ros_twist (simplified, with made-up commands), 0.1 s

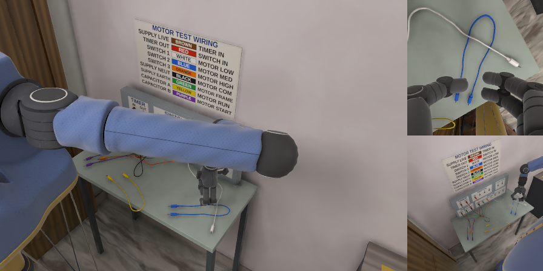R 490 -498 96, -7 10 -99, -78 -62 -1, 22, tips 0 -23 159, 15 21 160, -15 21 160. Camera -417 -861 1178, 73 30 -61, 40 -91 3

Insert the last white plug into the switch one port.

twist: {linear: {x: -0.077, y: -0.088, z: -0.021}, angular: {x: 0.03, y: -0.05, z: 1.40}}
gripper: {position: 0.022}
thumb: {thumb_x: 0.000, thumb_y: 0.000, thumb_z: 0.000}
index: {index_x: 0.000, index_y: 0.000, index_z: 0.000}
middle: {middle_x: 0.000, middle_y: 0.000, middle_z: 0.000}
